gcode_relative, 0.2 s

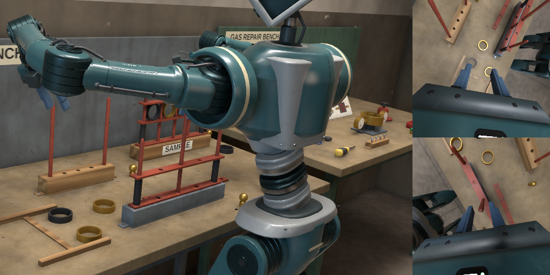R 326 -3 297, 7 26 -96, 97 -26 0, 34. L 459 338 324, -2 -46 -89, -96 -24 14, 44. Base. Camera -728 1134 700, 62 -73 -29, -73 -67 12

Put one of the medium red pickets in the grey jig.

T1 G91 G1 X0.6 Y-1.6 Z24.2 A0.0 B0.0 C-0.2 S34.4
T2 G91 G1 X29.5 Y-17.1 Z-2.0 A2.4 B-1.2 C-4.4 S38.1
